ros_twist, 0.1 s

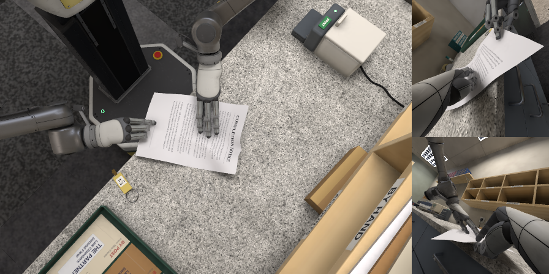R 330 -149 22, 44 69 -57, 53 32 79, 0, tips 17 38 134, 18 58 136, 7 47 81, -11 43 71. L 409 27 -19, 23 4 -97, -55 83 -9, 38, tips 31 -106 99, 29 -155 104, 4 -166 110, -19 -156 106. Camera 623 -233 953, -15 17 -97, 75 66 -1

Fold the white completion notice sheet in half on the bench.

right_twist: {linear: {x: 0.000, y: 0.000, z: 0.000}, angular: {x: 0.00, y: 0.00, z: 0.00}}
right_gripper: {position: 0.000}
right_thumb: {thumb_x: 0.002, thumb_y: 0.013, thumb_z: 0.000}
right_index: {index_x: -0.002, index_y: -0.022, index_z: -0.008}
right_middle: {middle_x: 0.000, middle_y: 0.000, middle_z: 0.000}
right_ring: {ring_x: 0.000, ring_y: 0.000, ring_z: 0.000}
left_twist: {linear: {x: 0.000, y: 0.000, z: 0.000}, angular: {x: 0.00, y: 0.00, z: 0.00}}
left_gripper: {position: 0.045}
left_thumb: {thumb_x: 0.000, thumb_y: 0.000, thumb_z: 0.000}
left_index: {index_x: 0.000, index_y: 0.000, index_z: 0.000}
left_middle: {middle_x: 0.000, middle_y: 0.000, middle_z: 0.000}
left_ring: {ring_x: 0.000, ring_y: 0.000, ring_z: 0.000}
